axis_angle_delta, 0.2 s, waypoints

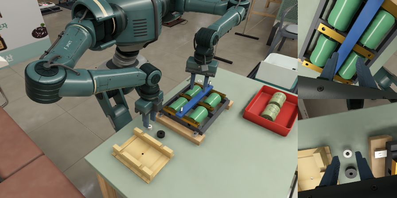R 303 -210 44, 0 0 -100, -7 100 0, 34. L 375 10 117, 1 0 -100, -95 -31 0, 37. Base. Camera 672 -632 600, -52 59 -62, 75 66 -1

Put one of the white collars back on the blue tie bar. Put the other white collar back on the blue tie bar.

right position: 0.0 0.0 0.1
left position: -1.9 4.2 1.0; rotation: -0.01 0.01 1.00 21.7
base: -0.1 0.0 0.0
